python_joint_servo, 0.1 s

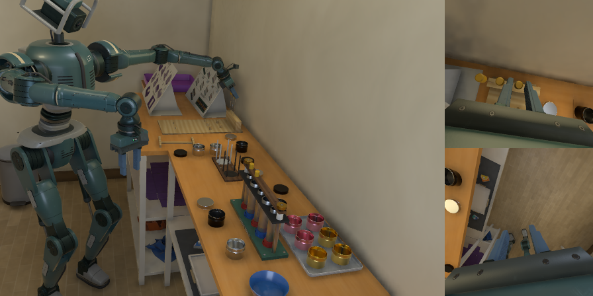R joints 101 27 -103 56 -78 88 -146, 608 -226 226, 1 0 -100, -11 -99 0, 42. L joints 87 86 -96 48 88 -50 12, 393 823 183, 38 42 -82, 73 -68 -1, 25. Torso joints 434. Base. Camera 1385 -1055 830, -44 80 -41, 85 52 9
right.servo_j([1.758, 0.463, -1.803, 0.976, -1.355, 1.537, -2.545])
right.gripper.move(0.042)
left.servo_j([1.526, 1.504, -1.670, 0.846, 1.541, -0.869, 0.205])
left.gripper.move(0.025)
torso.move(0.434)
base.move(0.000, 0.000, 0.000)

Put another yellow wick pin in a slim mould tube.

left.servo_j([1.526, 1.502, -1.669, 0.843, 1.542, -0.869, 0.203])
left.gripper.move(0.000)
